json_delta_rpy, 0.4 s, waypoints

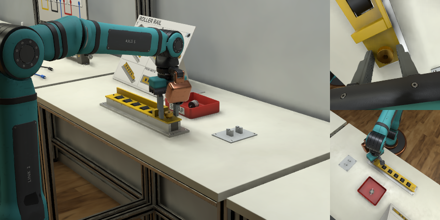R 600 -167 58, 0 0 -100, 73 -68 0, 40. Camera -916 -833 602, 87 39 -31, 40 -92 -3

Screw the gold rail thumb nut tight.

{"arm": {"position": {"x": 0.3, "y": 0.2, "z": 0.6}, "rotation": {"roll": -0.3, "pitch": -0.2, "yaw": 61.1}}}
